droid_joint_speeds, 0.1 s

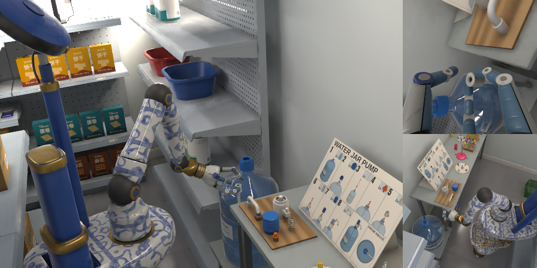R joints -19 37 5 133 -116 59 -11, 537 -3 40, 71 -52 -47, -37 29 -88, 33, tips 0 -34 146, 18 8 147, -18 8 147. Torso joints 471. Camera -461 -1278 1001, 51 76 -41, 80 -59 -9

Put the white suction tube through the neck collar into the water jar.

[0.01, -0.10, 0.01, 0.02, 0.05, -0.03, -0.08, 0.87, 0.000, 0.000, 0.000, 0.000, 0.000, 0.000, 0.000, 0.000, 0.000, 0.089]
